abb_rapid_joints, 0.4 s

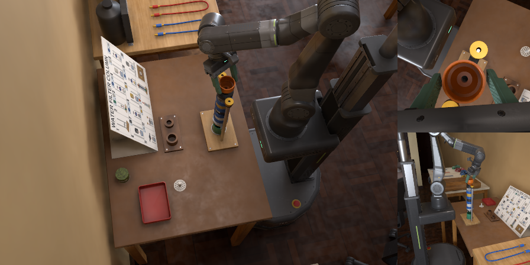R joints 17 8 100 17 90 40, 310 -77 368, -21 36 -91, 87 50 0, 67. Torso joints 458. Base. Camera 579 608 1499, -11 -42 -90, -98 19 3
MoveAbsJ [17.4,8.1,100.5,16.5,90.3,40.1], vmax, fine, tool0;
g_MoveTo 66.7;
Set_torso [457.7];
Set_base [0.0,0.0,0.0];

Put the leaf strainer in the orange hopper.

MoveAbsJ [17.8,8.1,97.4,16.4,93.4,40.6], vmax, fine, tool0;
Set_base [-0.2,0.1,0.0];
